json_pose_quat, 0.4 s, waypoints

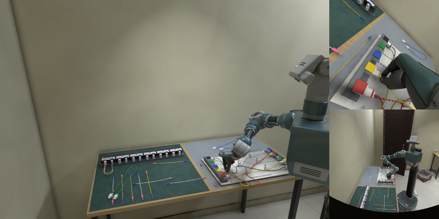R 400 -137 38, -1 -1 -100, 74 -68 0, 0, tips 13 43 124, 17 51 126, 6 45 63, -10 43 56, -22 42 51. Base. Camera 88 929 745, 55 -78 -29, -82 -57 -2
{"arm": {"position": [0.400, -0.137, 0.038], "rotation": [0.003, 0.916, 0.401, -0.009], "gripper": 0.000, "thumb": [0.013, 0.043, 0.124], "index": [0.017, 0.051, 0.126], "middle": [0.006, 0.045, 0.063], "ring": [-0.010, 0.043, 0.056], "little": [-0.022, 0.042, 0.051]}, "base": [0.000, 0.000, 0.000]}

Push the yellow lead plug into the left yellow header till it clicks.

{"arm": {"position": [0.402, -0.135, 0.039], "rotation": [0.001, 0.915, 0.404, -0.002], "thumb": [0.015, 0.042, 0.122], "index": [0.017, 0.051, 0.123], "middle": [0.006, 0.043, 0.070], "ring": [-0.010, 0.040, 0.060], "little": [-0.021, 0.040, 0.056]}}
